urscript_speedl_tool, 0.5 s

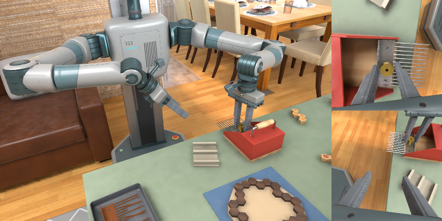R 21 510 782, 59 77 25, 39 0 -92, 70. L 266 606 790, 0 100 0, -58 0 81, 37. Camera 653, -4 55 84, 100 7 0

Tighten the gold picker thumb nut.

speedl(in_tool([0.000, 0.000, 0.000, 0.00, 0.00, 0.00]), a=5) # right
rq_move(115) # right
speedl(in_tool([0.000, 0.000, 0.000, 0.00, 0.00, 0.23]), a=5) # left
rq_move(210) # left
